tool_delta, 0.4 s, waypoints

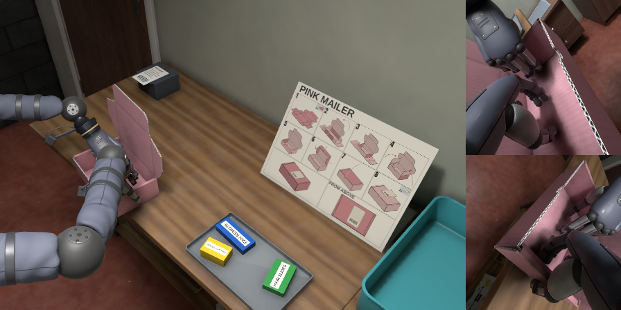R -284 942 863, 41 91 0, -59 26 77, 34, tips 15 23 124, 24 73 125, 6 71 125, -10 40 65, -22 39 59. L -361 952 973, 17 98 13, -69 3 73, 43, tips 14 -19 124, 23 -78 125, 6 -77 125, -10 -41 64, -21 -39 58. Base. Camera 1750, 0 67 74, 100 0 0

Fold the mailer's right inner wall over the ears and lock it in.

R498499502501501500477t501520495i499490498m499491498r500500496l501500496 L501504510499500500501t501502500i501502500m500500500r500500500l500500500 B500500500
